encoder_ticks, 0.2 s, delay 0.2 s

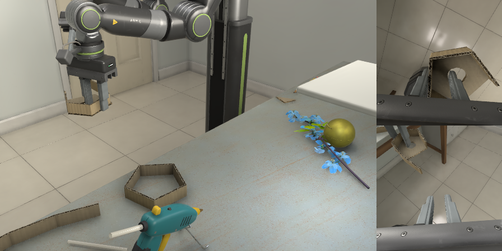R joints -4 -4 118 26 -81 138, 460 -122 128, 52 48 -71, 68 -73 0, 20. L joints 31 -5 73 -3 -103 29, 562 138 72, 0 0 -100, 33 -94 0, 35. Torso joints 783. Camera 966 861 445, -62 -62 -48, -71 71 0
2005,1997,3394,2345,1125,3621,20,2402,1986,2883,2016,873,2375,35,783

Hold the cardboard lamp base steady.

2004,1986,3390,2337,1128,3613,20,2446,1935,2796,1984,917,2265,33,783
